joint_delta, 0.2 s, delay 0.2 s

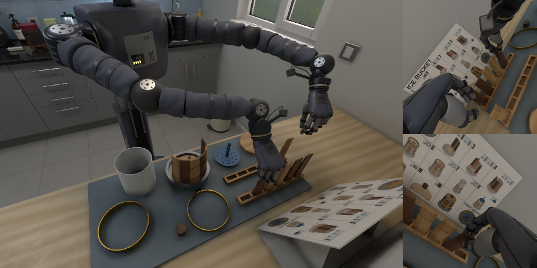R joints 77 -9 -83 38 40 -72 74, 712 42 1024, 0 0 -100, 94 -34 0, 3, tips 15 38 125, 24 56 126, 6 55 126, -9 40 64, -21 39 58. L joints 88 34 -91 45 117 -60 -48, 718 266 1101, 0 0 -100, -64 77 0, 18, tips 15 -30 125, 24 -64 126, 6 -63 125, -10 -40 66, -21 -39 59. Torso joints 819. Base. Camera 802 -388 1530, -50 55 -67, 72 70 5

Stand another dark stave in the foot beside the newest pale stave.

R523555517604511461474497t501510497i499494498m500496498r499500495l501501496 L500499500500499500501501t500500500i500500500m500500500r500500500l501500499 B500500500
